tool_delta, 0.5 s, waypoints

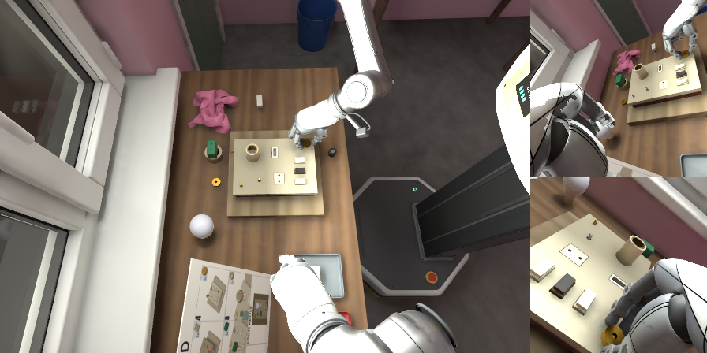R 97 786 418, 0 100 0, -100 0 -5, 19, tips 16 33 135, 26 68 136, 7 68 136, -11 43 71. L 46 583 22, 0 100 0, 51 -1 -86, 73, tips 9 10 133, 16 -111 135, 7 -47 80, -11 -43 71. Base. Camera 871, -3 93 37, 100 3 0

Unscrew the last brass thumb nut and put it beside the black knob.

R499501501500499449483t501516494i499491497m499492495r500500495 L500500500500500500499t500499500i500498500m500500500r500500500 B500500500
